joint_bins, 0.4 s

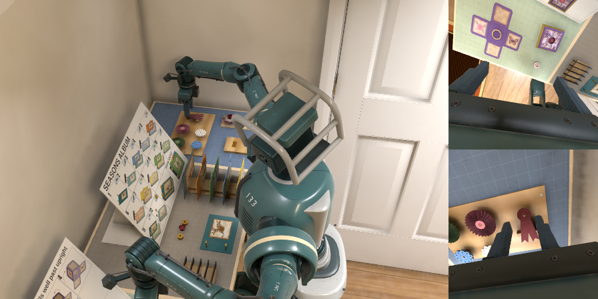R joints 102 78 -125 48 -72 75 -24, 366 -700 55, 0 1 -100, -16 -99 -1, 40. L joints -12 122 27 116 124 -87 36, 356 322 283, 0 0 -100, 0 -100 0, 110. Torso joints 355. Base. Camera 143 1019 1461, 4 -73 -69, -100 -3 -2

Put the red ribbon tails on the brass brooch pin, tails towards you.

110 118 129 113 143 119 120 92 128 128 128 128 128 128 128 255 128 128 128 128
